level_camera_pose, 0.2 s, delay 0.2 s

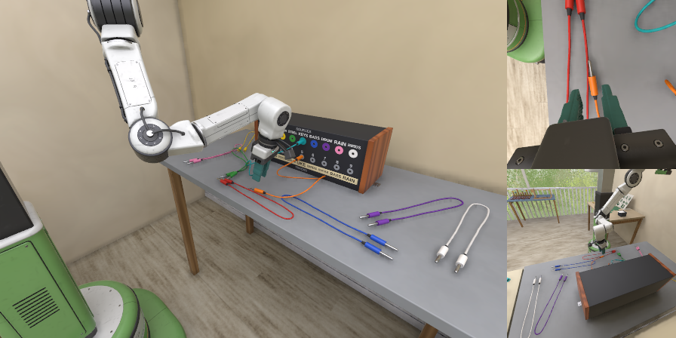R 8 374 705, -22 97 14, 54 0 84, 30. Base. Camera 1289, -2 45 90, 100 3 0
R502593426478597514554500584030 B500500500

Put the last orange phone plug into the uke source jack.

R502596427478597514554500584030
